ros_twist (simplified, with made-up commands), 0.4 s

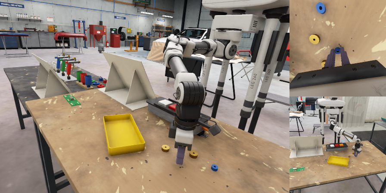R 824 205 29, 0 0 -100, 80 60 0, 18. Base. Camera 1220 461 407, -62 -70 -36, -76 64 6

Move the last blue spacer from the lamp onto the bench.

twist: {linear: {x: 0.000, y: -0.001, z: -0.038}, angular: {x: 0.00, y: 0.01, z: -0.01}}
gripper: {position: 0.013}
cmd_vel: {linear: {x: 0.000, y: 0.000}, angular: {z: 0.000}}
